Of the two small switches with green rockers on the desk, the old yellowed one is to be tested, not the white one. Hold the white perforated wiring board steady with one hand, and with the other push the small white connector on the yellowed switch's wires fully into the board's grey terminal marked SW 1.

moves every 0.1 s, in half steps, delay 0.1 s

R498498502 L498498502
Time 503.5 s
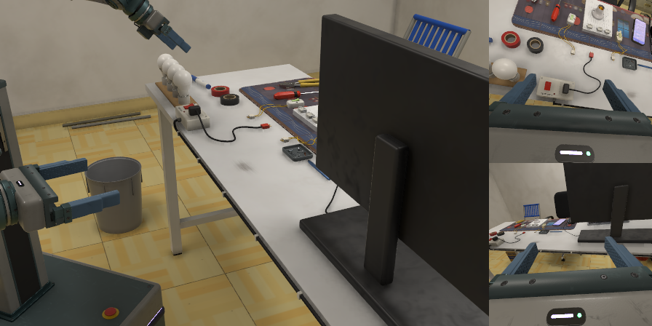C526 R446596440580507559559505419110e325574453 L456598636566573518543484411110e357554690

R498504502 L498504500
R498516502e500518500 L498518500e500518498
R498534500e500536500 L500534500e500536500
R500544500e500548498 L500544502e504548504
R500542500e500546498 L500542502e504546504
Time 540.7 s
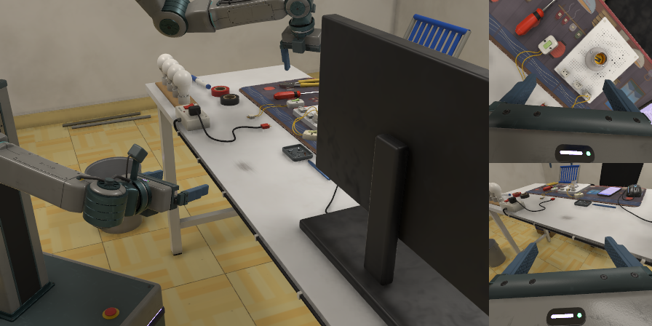C526 R468635509553525581584500445110e358600500 L545619643514595527588500453110e450578650

hold
hold
hold
hold
hold
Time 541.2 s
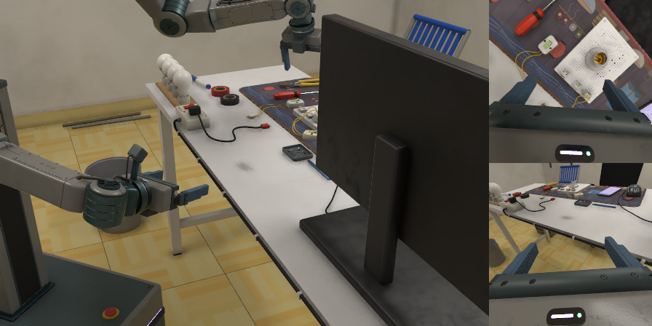C526 R468635509553525581584500445110e358600500 L545619643514595527588500453110e450578650

done
